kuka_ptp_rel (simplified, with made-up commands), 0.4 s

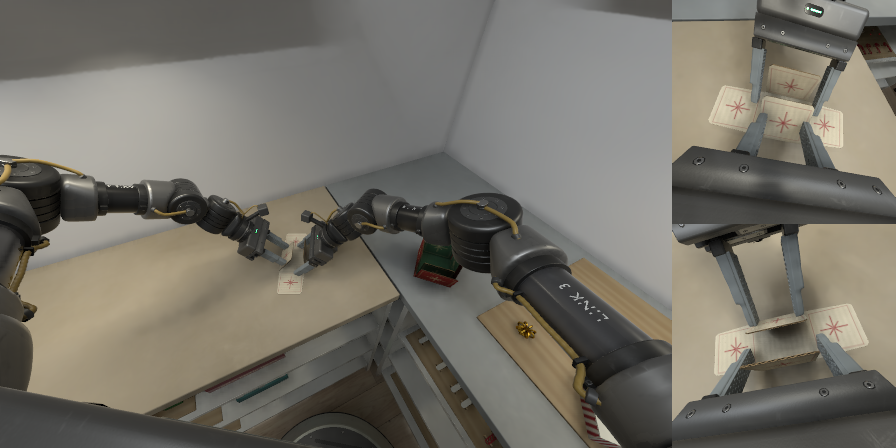R joints 77 -7 -112 55 -29 23 -115, 550 178 817, -10 67 -73, 99 15 0, 87. L joints 87 48 -120 94 -23 20 -121, 542 226 840, 10 -66 -74, -99 -15 0, 46. Torso joints 730. Base. Camera 128 11 1426, 68 10 -73, 14 -99 0

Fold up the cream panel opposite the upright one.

L: PTP_REL {A1 -2.25, A2 -1.38, A3 0.17, A4 -1.53, A5 1.27, A6 -0.67, A7 -0.53}
